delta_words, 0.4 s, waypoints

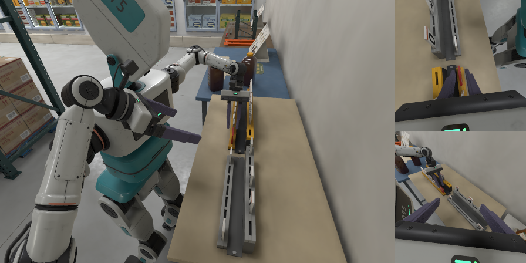R -52 350 473, 67 61 42, 51 3 -86, 128. L 146 615 809, -8 89 -44, -98 0 18, 30. Base. Camera 734, -2 62 78, 100 3 0

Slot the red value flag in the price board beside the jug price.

R right 0 L left 38 up 63 away 28 tipaway 0 open 61 B500500500
